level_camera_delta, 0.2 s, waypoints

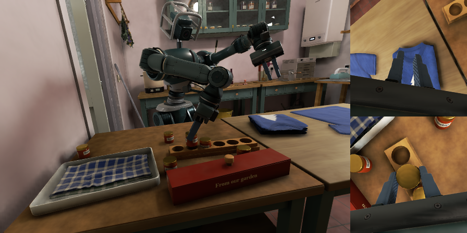R 40 208 521, -46 88 10, 21 0 98, 39. L 390 39 656, 13 88 -45, -79 36 49, 18. Base. Camera 1105, -2 26 97, 100 8 0

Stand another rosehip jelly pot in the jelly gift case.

R500502500500500500490 L500500500 B500500500
